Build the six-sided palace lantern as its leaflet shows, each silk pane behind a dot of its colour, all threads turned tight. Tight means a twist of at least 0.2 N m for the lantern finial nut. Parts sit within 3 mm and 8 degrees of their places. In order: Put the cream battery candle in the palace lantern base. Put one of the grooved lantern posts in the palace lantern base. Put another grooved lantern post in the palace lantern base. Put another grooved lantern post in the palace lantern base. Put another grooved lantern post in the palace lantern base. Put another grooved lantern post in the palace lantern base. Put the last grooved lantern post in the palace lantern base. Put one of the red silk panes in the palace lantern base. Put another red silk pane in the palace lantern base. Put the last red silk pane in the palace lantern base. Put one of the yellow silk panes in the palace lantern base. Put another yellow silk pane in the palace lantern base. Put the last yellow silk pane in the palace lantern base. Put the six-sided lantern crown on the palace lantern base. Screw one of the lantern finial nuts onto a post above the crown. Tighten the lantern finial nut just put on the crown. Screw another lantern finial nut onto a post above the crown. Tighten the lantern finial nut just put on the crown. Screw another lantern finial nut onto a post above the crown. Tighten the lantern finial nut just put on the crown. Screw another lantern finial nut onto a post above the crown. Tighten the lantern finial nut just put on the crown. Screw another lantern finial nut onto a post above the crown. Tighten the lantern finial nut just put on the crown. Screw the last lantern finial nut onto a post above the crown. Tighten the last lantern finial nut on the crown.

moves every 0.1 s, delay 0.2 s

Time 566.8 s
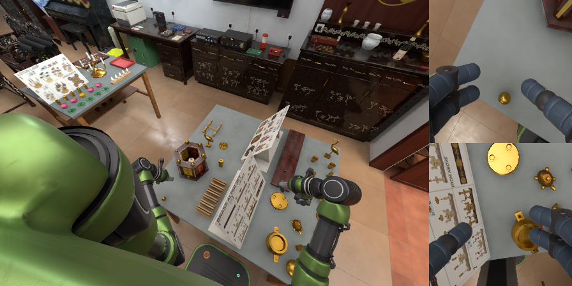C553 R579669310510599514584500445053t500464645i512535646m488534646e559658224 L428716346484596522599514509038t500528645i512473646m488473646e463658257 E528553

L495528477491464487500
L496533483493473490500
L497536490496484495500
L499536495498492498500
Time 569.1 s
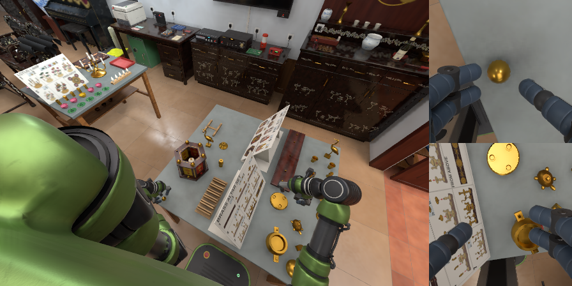C553 R579669310510599514584500445053t500464645i512535646m488534646e559658224 L424745334500600501577500564034t500525645i512475646m488475646e462659261 E528553

L500510499
hold
hold
hold
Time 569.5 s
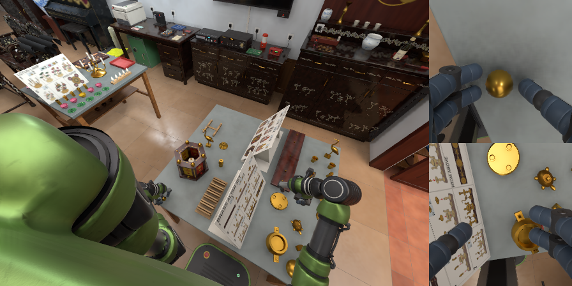C553 R579669310510599514584500445053t500464645i512535646m488534646e559658224 L424750334500600500577499564034t500526646i512475647m488475647e461659262 E528553

Lt500495500i500505500m500505500
Li500506500m500506500
Lt500494500i500506500m500506500
Lt500494500i500506500m500506500
Lt500494500i500506500m500506500
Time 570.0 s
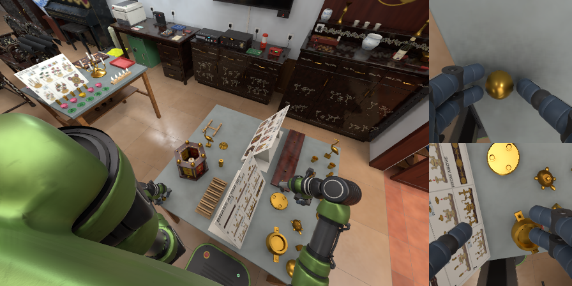C553 R579669310510599514584500445053t500464645i512535646m488534646e559658224 L424751334500600501577499564026t500522646i512479647m488479647e461659262 E528553

Lt500494500i500506500m500506500
Lt500498499i500502499m500502499
Lt500495498i500504498m500504498
Lt500491496i500507497m500507497
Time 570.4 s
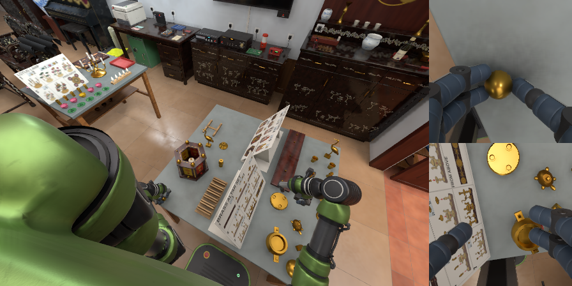C553 R579669310510599514584500445053t500464645i512535646m488534646e559658224 L424751334500600501577499564018t500518646i512483648m488483648e461659262 E528553

hold
Lt500490496i500508497m500508497
Lt500491497
hold
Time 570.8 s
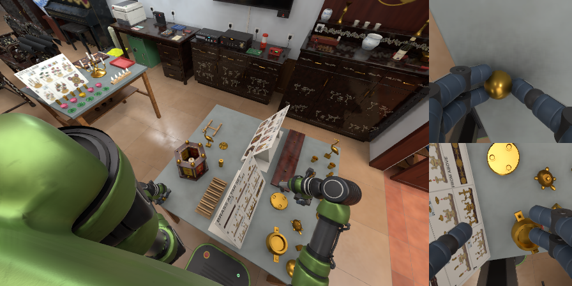C553 R579669310510599514584500445053t500464645i512535646m488534646e559658224 L424751334500600500577499564017t500517645i512483647m488483647e461659262 E528553

hold
L500489499
L500478499
L500464499
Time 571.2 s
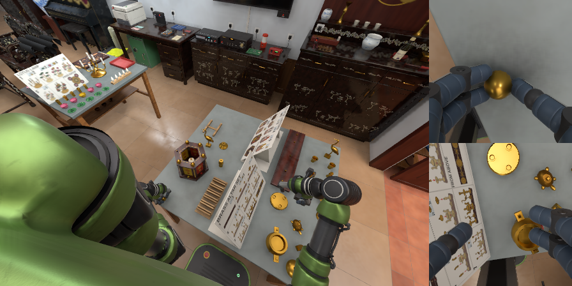C553 R579669310510599514584500445053t500464645i512535646m488534646e559658224 L424751334500600500577499564016t500517645i512484647m488484647e461659262 E528553

L500454499
L500444499
L500439499
L500437499
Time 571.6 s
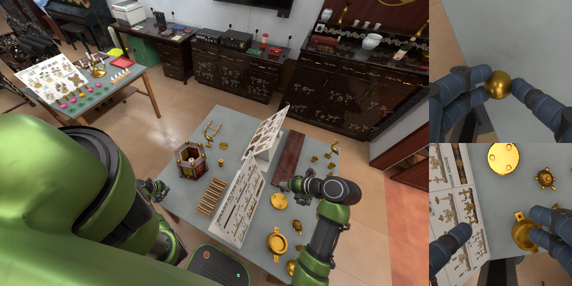C553 R579669310510599514584500445053t500464645i512535646m488534646e559658224 L424738334500600501576499564016t500517645i512484647m488484647e464658258 E528553

L500439499
L500449499
L500463499
L500479499
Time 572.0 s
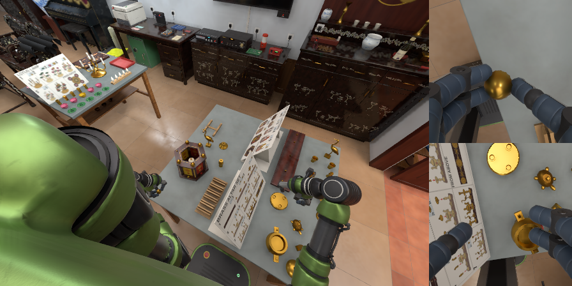C553 R579669310510599514584500445053t500464645i512535646m488534646e559658224 L424716334500600501576499564016t500517645i512484647m488484647e466658256 E528553

hold
hold
hold
B499499500
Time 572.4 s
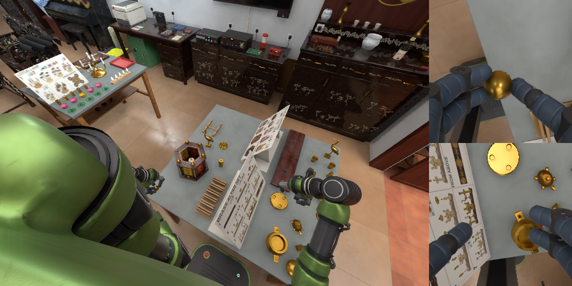C553 R579669310510599514584500445053t500464645i512535646m488534646e559658224 L424709334500600501576499564016t500517645i512484647m488484647e466658256 E528553

B492494500
B481487500
B472481500
B473481500
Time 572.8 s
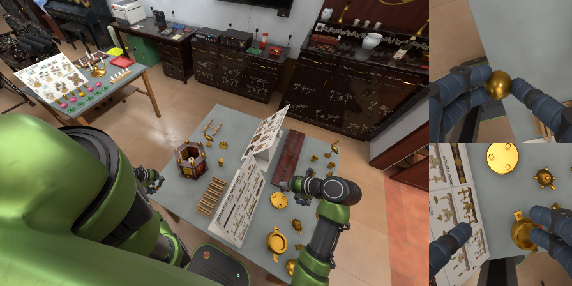C554 R579669308510599513584499445053t500464645i512535646m488534646e559658221 L424710333500600500576500564016t500517645i512484647m488484647e466658253 E528553

B482487500
hold
hold
hold
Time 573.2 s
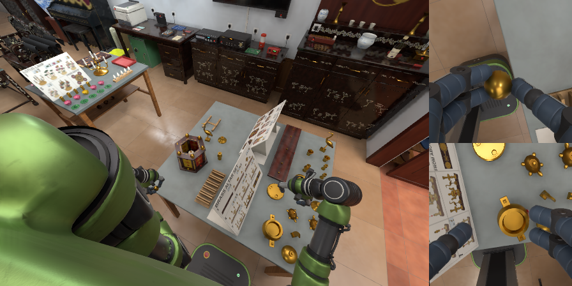C553 R579669311509598515584500445053t500464645i512535646m488534646e559659229 L424708336500600502576499565016t500517645i512484647m488484647e466658261 E528553

hold
hold
hold
hold
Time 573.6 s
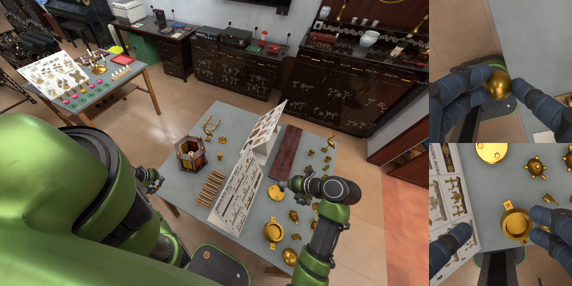C554 R579669309510599513584499445053t500464645i512535646m488534646e560658222 L425710333500600500576500564016t500517645i512484647m488484647e466658254 E528553

hold
hold
hold
hold
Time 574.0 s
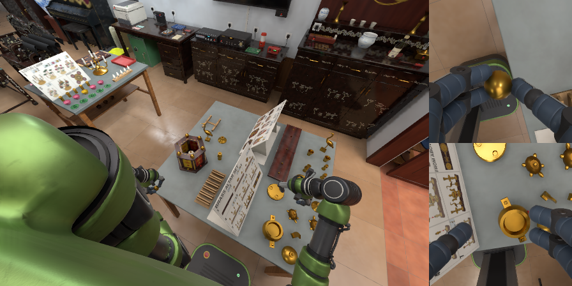C553 R579669310509599514584500445053t500464645i512535646m488534646e559658226 L424709335500600501576499565016t500517645i512484647m488484647e466658258 E528553

hold
L502496509500498500500
L504493521500496500500
L507489539500493500500
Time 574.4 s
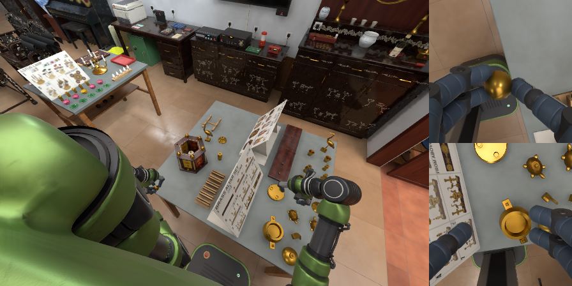C553 R579669310510599514584500445053t500464645i512535646m488534646e559658224 L425709335500600500576500565016t500517645i512484647m488484647e466658256 E528553

L509487553500491499500
L510485563500489499500
L511484567500488499500
L512483567500488500500
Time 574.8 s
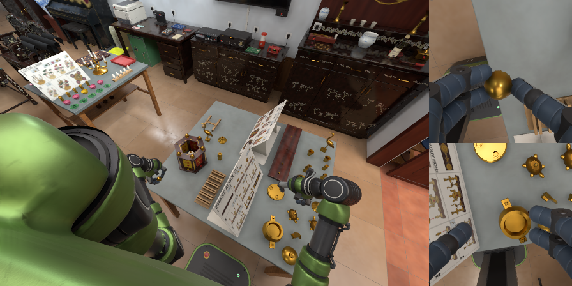C553 R579669310510599514584500445053t500464645i512535646m488534646e559658225 L427705352501600500569500572016t500517645i512484647m488484647e458659265 E528553

L513483567501487500500
L514484567501487500500
L515485567501487500500
L518488567501486501500
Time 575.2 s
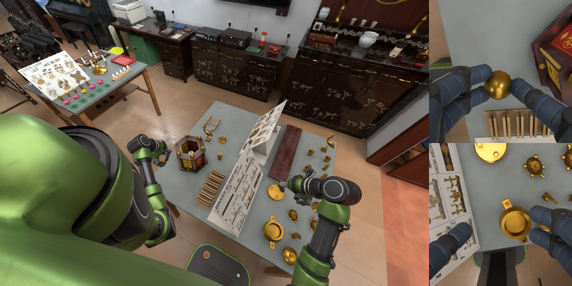C553 R579669310510599514584500445053t500464645i512535646m488534646e559658224 L431701372501600499559500581016t500517645i512484647m488484647e453658277 E528553

L520492566501486501500
L522500561501486501500
L522507553502488500500
L517515534502492500500
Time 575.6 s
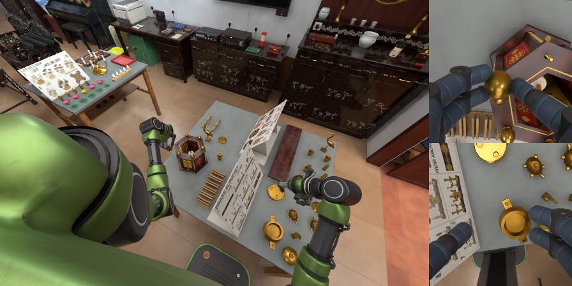C553 R579669310510599514584500445053t500464645i512535646m488534646e559658224 L437698396500600499545501589016t500517645i512484647m488484647e450654295 E528553

L509518517502496500500
L503514504
hold
L500502498
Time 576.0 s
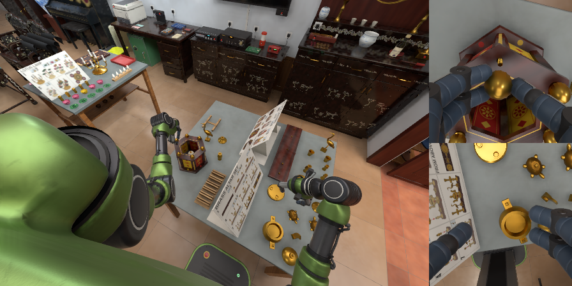C553 R579669309510599514584500445053t500464645i512535646m488534646e559658223 L442703408500600500537500593016t500517645i512484647m488484647e450649306 E528553

L500500498
hold
hold
hold
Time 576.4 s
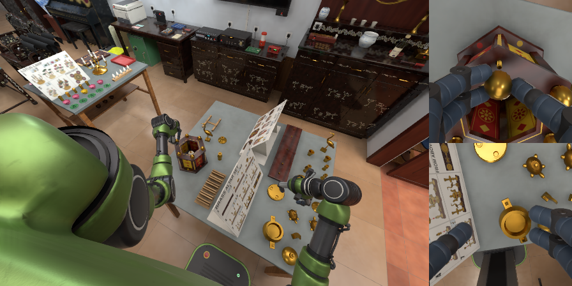C553 R579669309510599514584500445053t500464645i512535646m488534646e559658224 L442704408500600500537500593016t500517645i512484647m488484647e450649306 E528553

hold
L500498497
hold
hold
hold
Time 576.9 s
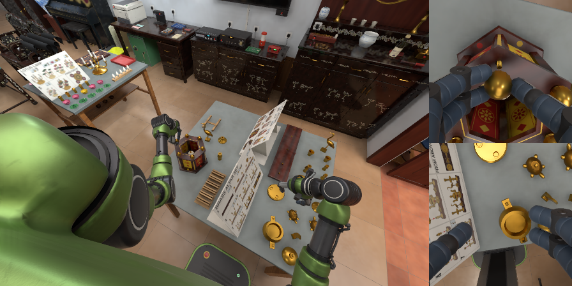C553 R579669309510599514584500445053t500464645i512535646m488534646e559658224 L442704408500600500537500593016t500517645i512484647m488484647e450650306 E528553

hold
L499500500
L498501501
L497502501500499500500
L497503501
L497504500
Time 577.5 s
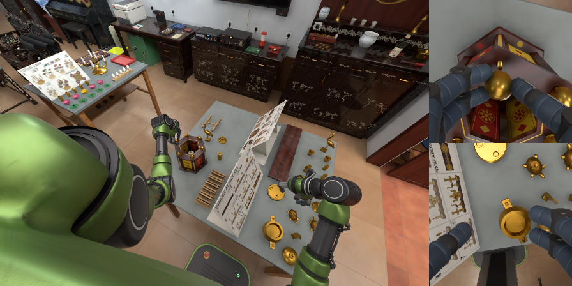C553 R579669309510599514584500445053t500464645i512535646m488534646e559658224 L442704408500600500537500593016t500517645i512484647m488484647e450649306 E528553

L498504500
L499504499
L500505499
L501505499
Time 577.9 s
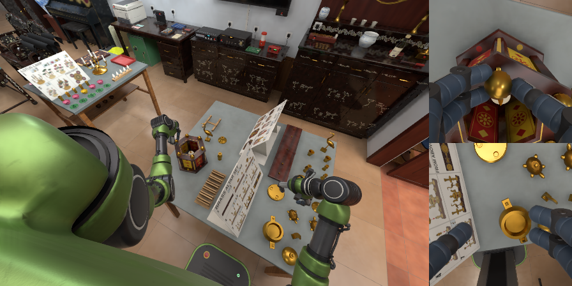C553 R579669309510599514584500445053t500464645i512535646m488534646e559658224 L441706409500600500536500593016t500517645i512484647m488484647e450649307 E528553

L501505499
L501505499
L500505498
hold
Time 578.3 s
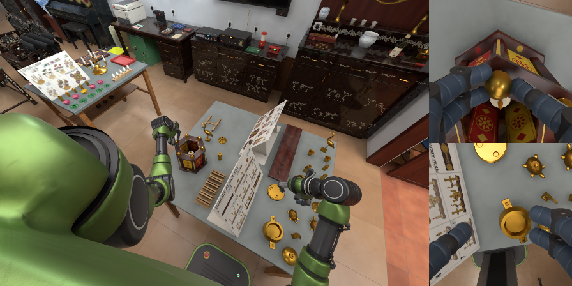C553 R579669309510599514584500445053t500464645i512535646m488534646e559658224 L441708409500600500536500593016t500517645i512484647m488484647e450649307 E528553

hold
hold
L501499499498512501500
L501499499496525502500
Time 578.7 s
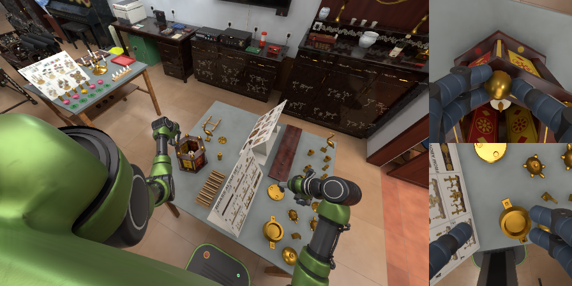C553 R579669309510599514584500445053t500464645i512535646m488534646e559658224 L441710409500600500536500593016t500517645i512484647m488484647e450649307 E528553

L501500499494543505500
L501500499493557506500
L502499498494565508500
L502499497495568509500
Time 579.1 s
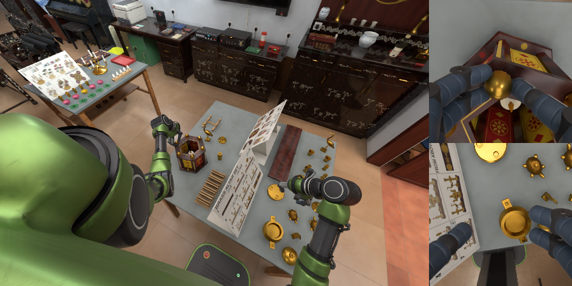C553 R579669310510599514584500445053t500464645i512535646m488534646e559658224 L441710409495600496565506576016t500517645i512484647m488484646e448645315 E528553

L501499497497569509500
L500499496498569508500
L499499496500569505500
L498498496500569503500
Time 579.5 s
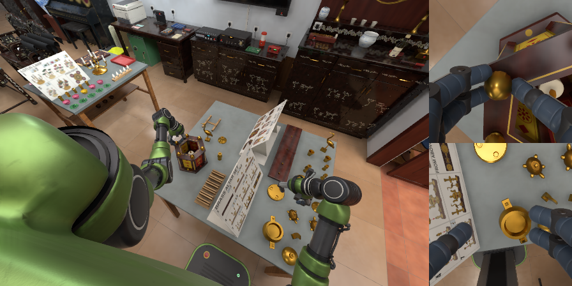C553 R579669309510599514584500445053t500464645i512535646m488534646e559658224 L441710409483599499597517515016t500517645i512484647m488484646e448640322 E528553

L498498497500569501500
L497498497499569501500
L497498498499569501500
L497498498500569501500
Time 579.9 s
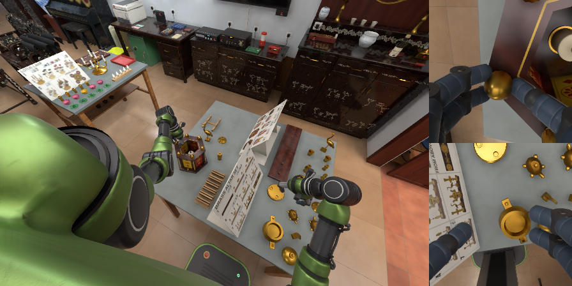C553 R579669309510599514584500445053t500464645i512535646m488534646e559658224 L441710408486598516569521431017t500517645i512484647m488484646e448635328 E528553

L497498499500569501500
L497498500500569501500
L497498500501569502500
L497498501501569502500
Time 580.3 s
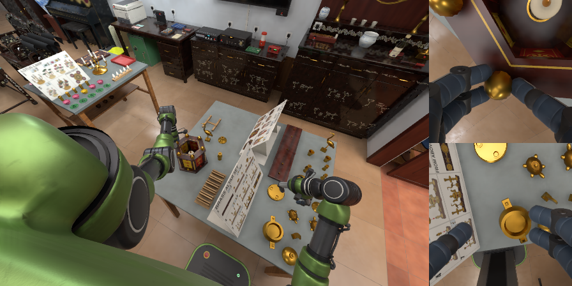C553 R579669309510599514584500445053t500464645i512535646m488534646e559658224 L441710408500598521506521402017t500517645i512484647m488484646e450634329 E528553

L498498501501569502500
L498498501501570501500
L499498502501570501500
L500498502502570501500
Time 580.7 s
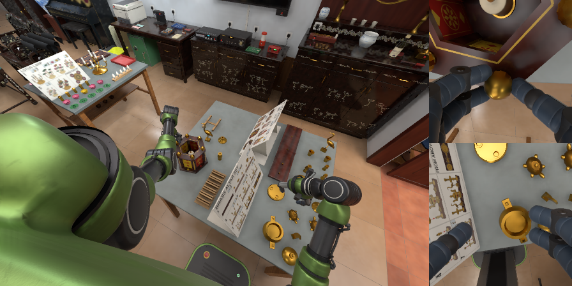C553 R579669309510599514584500445053t500464645i512535646m488534646e559658224 L440710408517598513425521437017t500517645i512484647m488484646e452636327 E528553

L501498501502569501500
L501498501502569501500
L502498501502569501500
L503498500502569500500
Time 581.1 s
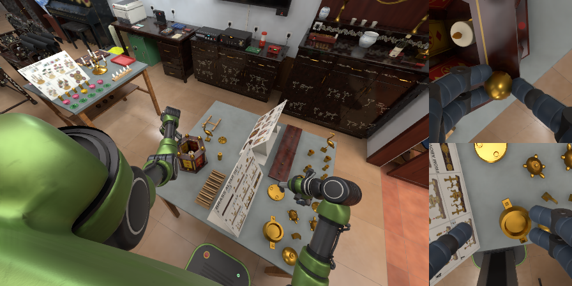C553 R579669309510599514584500445053t500464645i512535646m488534646e559658223 L440710408522598498402522504017t500517645i512484647m488484647e453639323 E528553

L503498500502569500500
L503498499502566500500m500506498
L502499499502546500500
L501499499501524500500
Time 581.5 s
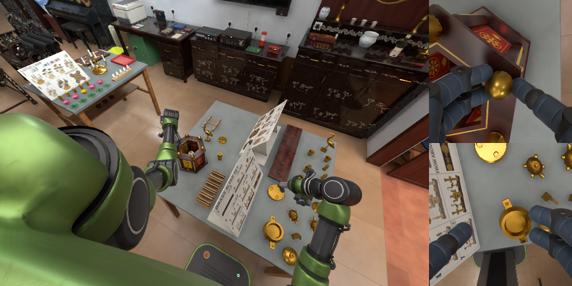C553 R579669309510599514584500445053t500464645i512535646m488534646e559658223 L440710409513598483437522575017t500518645i512484647m488484646e452642319 E528553

hold
hold
hold
L501498498501498499500t500493498i500506498m500505499
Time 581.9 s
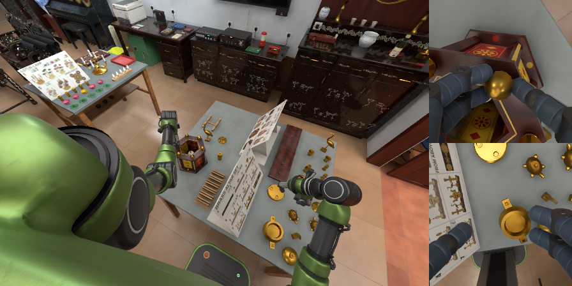C553 R579669309510599514584500445053t500464645i512535646m488534646e559658223 L440710409505598480472521594017t500518645i512484647m488484647e452643318 E528553

L501497498501494499500t500498499i500502499m500502499
L500497498500485499500t500501500i500499500m500499500
L499497498500473499500t500502500i500498500m500498500
L499497498499456499500t500503500i500496500m500497500
